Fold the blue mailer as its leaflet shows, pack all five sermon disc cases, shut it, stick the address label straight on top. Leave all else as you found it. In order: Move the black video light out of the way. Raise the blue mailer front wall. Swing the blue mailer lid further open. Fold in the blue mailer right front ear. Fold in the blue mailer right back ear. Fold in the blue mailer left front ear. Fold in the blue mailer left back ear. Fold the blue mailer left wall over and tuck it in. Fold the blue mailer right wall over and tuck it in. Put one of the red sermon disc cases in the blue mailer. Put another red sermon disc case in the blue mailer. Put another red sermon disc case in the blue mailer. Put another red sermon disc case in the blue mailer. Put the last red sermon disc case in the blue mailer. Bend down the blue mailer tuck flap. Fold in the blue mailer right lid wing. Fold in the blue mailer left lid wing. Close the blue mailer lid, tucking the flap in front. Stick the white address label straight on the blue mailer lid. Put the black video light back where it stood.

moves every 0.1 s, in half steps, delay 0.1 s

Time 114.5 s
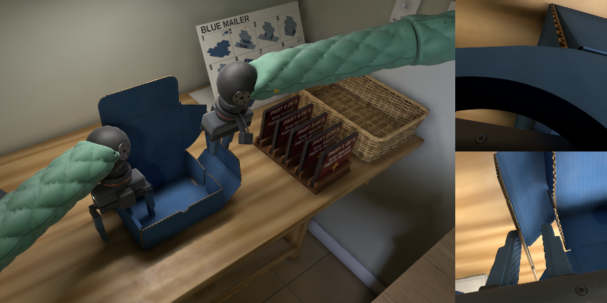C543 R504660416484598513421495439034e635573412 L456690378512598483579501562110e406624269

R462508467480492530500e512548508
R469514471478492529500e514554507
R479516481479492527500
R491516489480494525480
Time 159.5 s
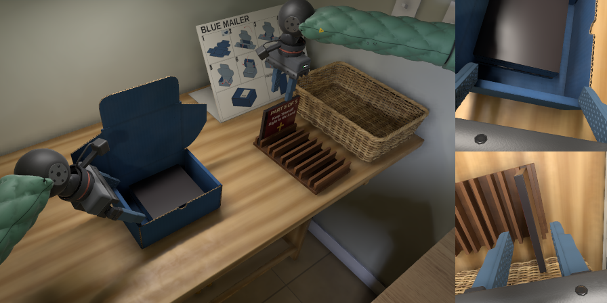C543 R549650466500600500436500577041e662589409 L458668380551576540561500421110e397636236

hold
hold
R499498497
hold
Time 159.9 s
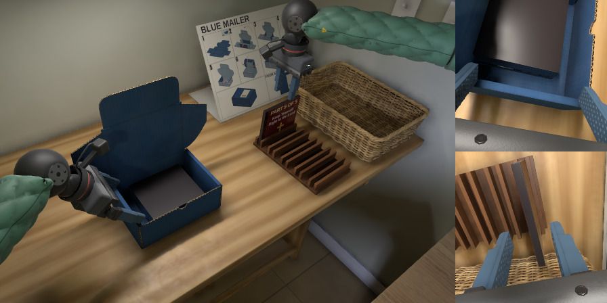C543 R550650467500600500436500577041e663590409 L458668380551576540561500421110e397636236

R499498497
R496498495
hold
hold
hold
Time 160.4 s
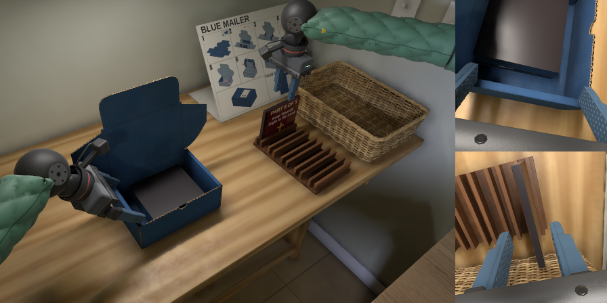C543 R550650467500600500436500577041e663590409 L458668380551576540561500421110e397636236

R499534497500498500500e484510506
R498566496500498500460e480518508
R498556496500500500460e480520508
R498518499500500500462
hold
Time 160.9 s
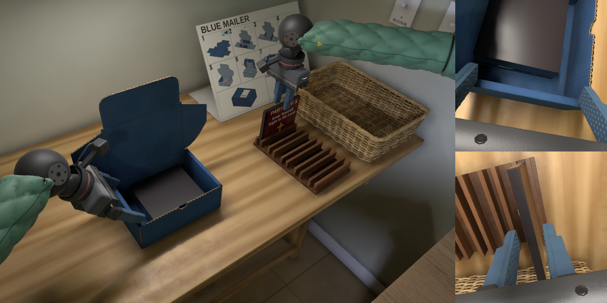C543 R549660466500600500436500576016e662592409 L458668380551576540561500421110e397636236

hold
hold
R499488497
R499452497
R494416491
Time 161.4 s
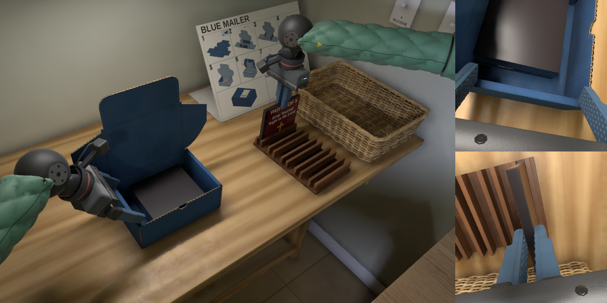C543 R549659467500600500435500576009e662592409 L458668380551576540561500421110e397636236

R470410473503500502500
R446426451505502503500
R435448436508502506500e463478509
R434458426510502510500e472480505
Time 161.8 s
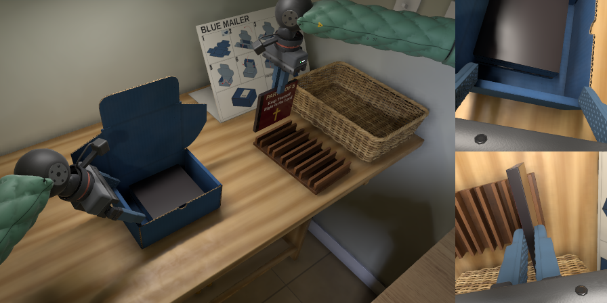C543 R542643460498600502436497577009e661587409 L458668380551576540561500421110e397636236

R441472416516502516500e489492502
R447482411521502519500e500500500
R451490409524504521500
R450492410525504520500
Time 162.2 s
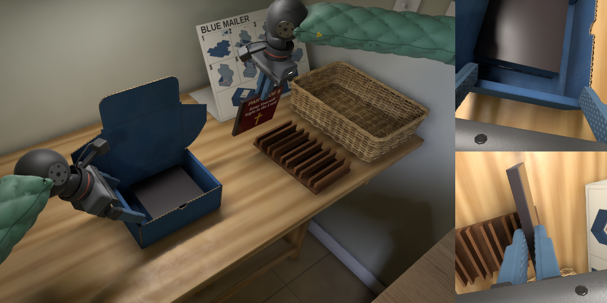C543 R530638443487598516439480576009e661584409 L458668380551576540561500421110e397636236

R443496413520502516500e476500508
R433498413517500514500e453494512
R426502421515500513500e437494515
R422504426514500512500e428496517
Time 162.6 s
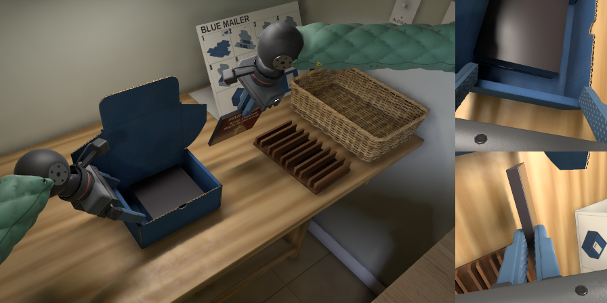C543 R517638425477592530443462573009e658583409 L458668380551576540561500421110e397636236

R420506426514500512500e418498517
R421506427514500512500e417502516
R422506426515500510500e411500514
R423506428515500510500e407502512
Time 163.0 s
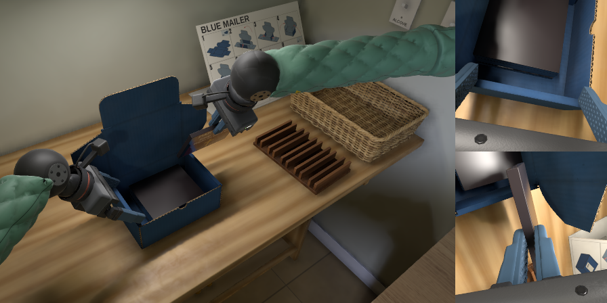C543 R501640411469587539447450569009e643582412 L458668380551576540561500421110e397636236

R423506428514500512500e401504507
R424510434512500511500e402508506
R432536454510498507500e410522504
R442558475e425536504
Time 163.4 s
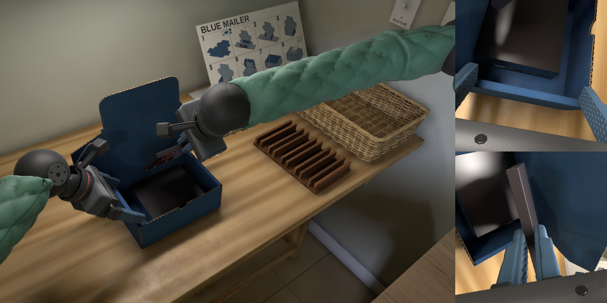C543 R484642397463580547451440563009e624581414 L458668380551576540561500421110e397636237

R467546492503500502500e454532503
R489514498501500503500e478514500
Re493506500
hold
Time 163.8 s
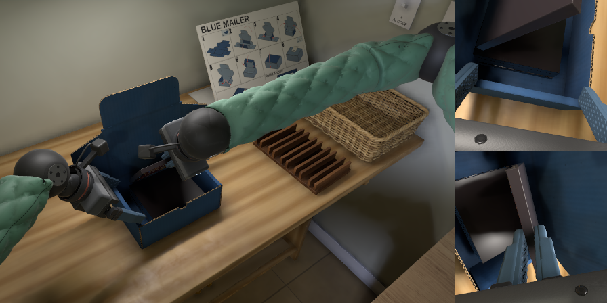C543 R478650395462579549452438562009e614586414 L458668380552576540561500421110e397636236

R502500501
R498516506500502500500
R497530512
R497530512
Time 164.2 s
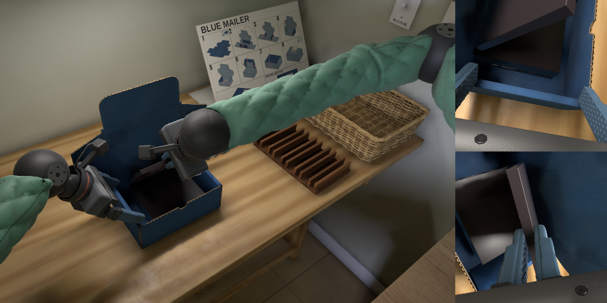C543 R478652396463579549452439563009e614586415 L458668380552576540561500421110e397636236

R497522508500500500524
R499512502498500499500
R501510498493500496540
R503514499485500490537
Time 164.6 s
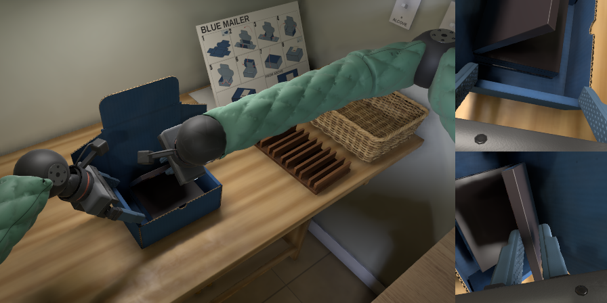C543 R477657397463580548452440563029e613589415 L458668380552576540561500421110e397636236

R503520499480500484500
R507532493475500480500
R511542488471500478500
R512548486470500477500e474524499
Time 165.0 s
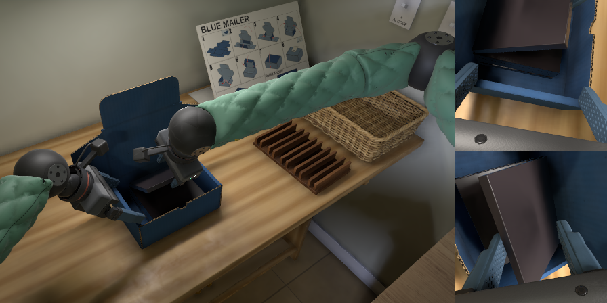C543 R478663396474590534445457572055e611591415 L458668380552576540561500421110e397636236

R510550485471500478500e470528499
R508550488473500479500e470532499
R508544491475500480500e472530498
R505532496480500487500 Le504508512
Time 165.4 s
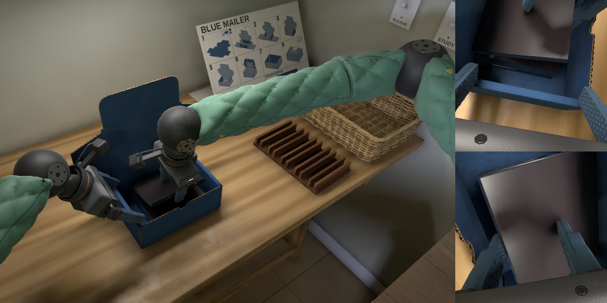C543 R480674394489598515440482578055e607595415 L458668380552576540561500421110e397636236

R504526498487500491500
R505516496491500492500
R507502493490500490500
R508456496488500492500
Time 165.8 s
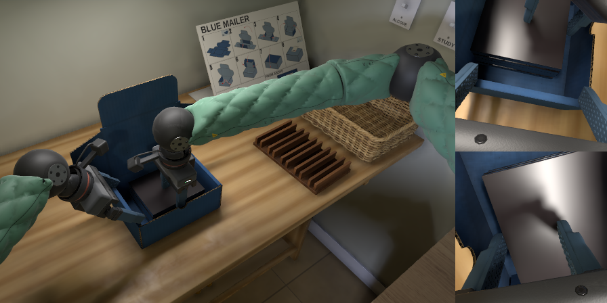C543 R480678393495600507439492579055e604598415 L458668380552576540561500421110e397635237

R510412500492500494500
R512392503491500499500
R513394506489500505500
R514394512487500513500
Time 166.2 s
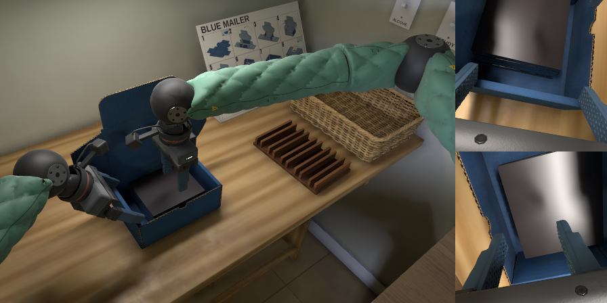C543 R482661393498600500439499579055e606593415 L457668380552576540561500421110e396635236

R515394513483500518500e547486503
R516394516484500520500e549490502
R516396516484500520500e548492501
R514396515484500520500e546494500
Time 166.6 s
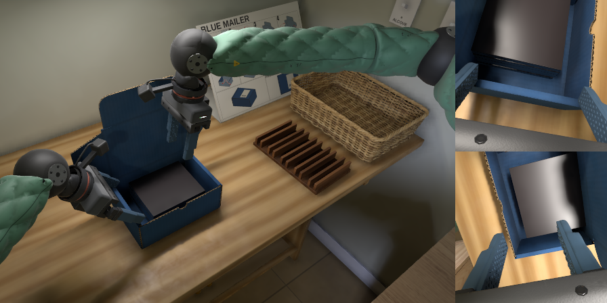C543 R485639396485598489439500579055e617588415 L458668380552576540561500421110e396635236

R512394518483500522500e534496499
R504402529483500522500e524502500
R494414544483500522500
R479432566484500520500
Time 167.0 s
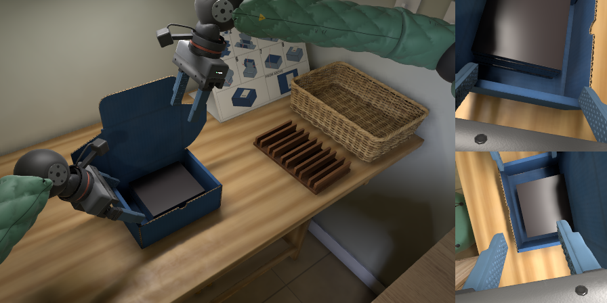C543 R486618401470593477439500579055e627586415 L458668380552576540561500421110e396635236

R466454578485500519500
R459470586484500516500
R458478583487500515500
R474486552493502510500e463510501
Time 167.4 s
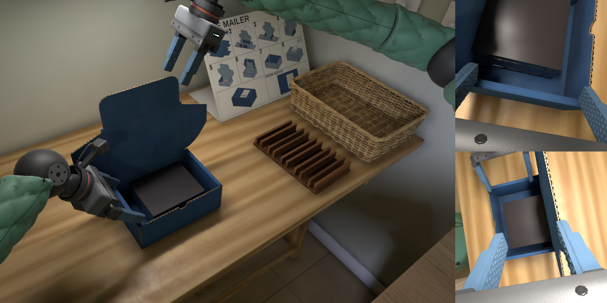C543 R479609418459585467439502579055e625589415 L458668380551576540561500421110e396636236

R490492518
hold
hold
R489520488500500500500
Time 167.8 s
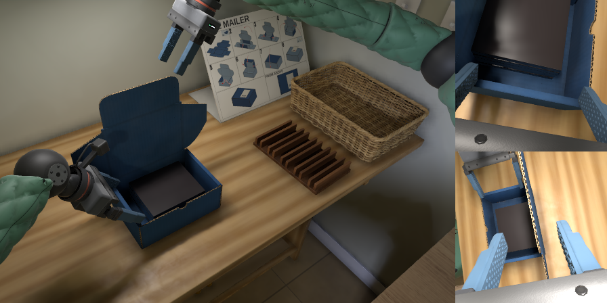C543 R477608423456583466440501580055e622590415 L458668380551576540561500421110e396636236

R477542480
R471552475498498499500
R472548476
R482530483
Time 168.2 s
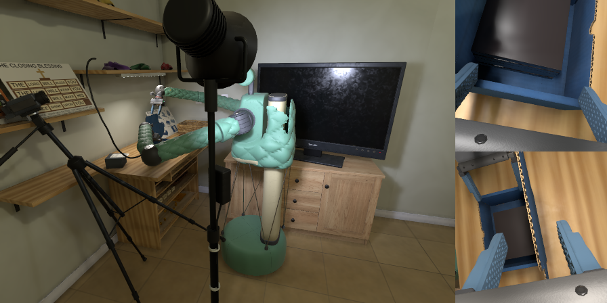C519 R352590745487583445403502526055e471566831 L364641705517576563597500474110e403609554

hold
hold
R504496501500500500460
R502498499500500500460
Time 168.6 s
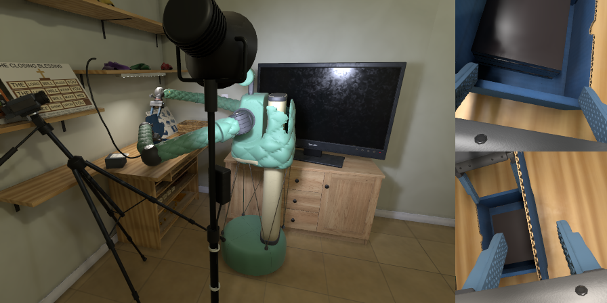C519 R351592743487583445403502526055e469568831 L364641705517576563597500474110e402609554

R502498499500500500460
R502498499500500500460
R502496499500500500475
hold
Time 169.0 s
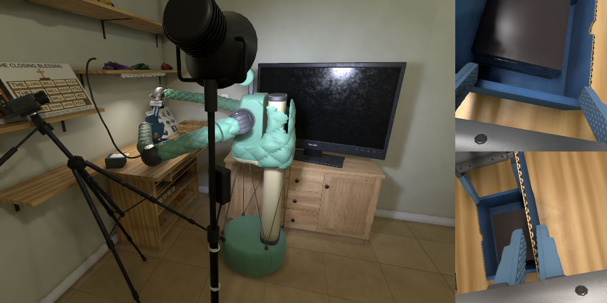C519 R351592743487583445403502526003e469568831 L364641705517576563597500474110e403609554

R504498499501500502500
R509498497505500515500
R515498495508500529500
R520500496509500535500
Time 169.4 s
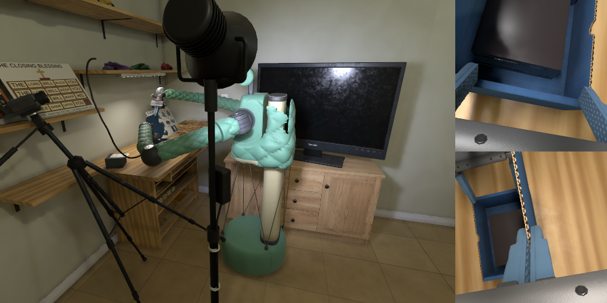C519 R352592743481583447404495526002e471568832 L364641705517576563597500474110e403609554

R520500496511500539500
R518502496511500539500e536506526
R517504494511500539500
R515506495511500539500
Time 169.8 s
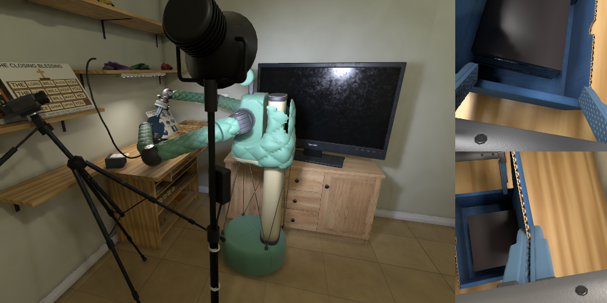C519 R356593742460579453408469525002e480568838 L364641705517576563597500474110e403609554

R515506495511500539500
R515508495511500539500
R515508495510500537500
R513510496511500539500
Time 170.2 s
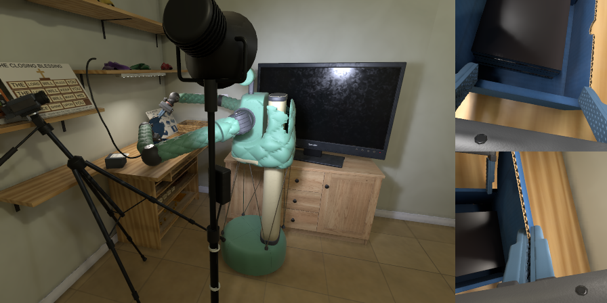C519 R359595741440568458420443521002e488570843 L364641705517576563597500474110e403608554

R513512496510500537500
R511512496510500537500e519530513
R511512496510500537500e518534509 Le497510511
R509514497510500537500
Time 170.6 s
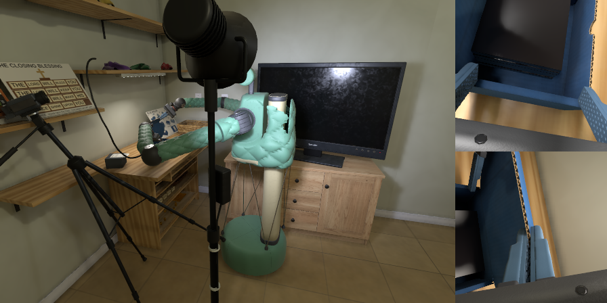C519 R362597740423553463439423517002e494575847 L364641705517576563597500474110e403608554

R509514497509500535500
R508516497509500535500
R507516496510500537500
R505516496509500533500
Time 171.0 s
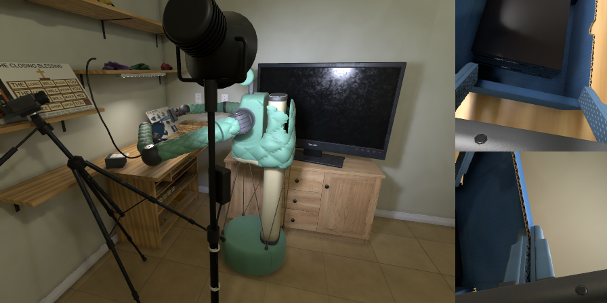C519 R364600740412533466461408511002e499587849 L364641705517576563597500474110e403609554

R505514496508498531500
R501506497504498513520e502546493 L501504497
R497494499496498489500 L494486496
R499482503492500469537 L486462477492500503482
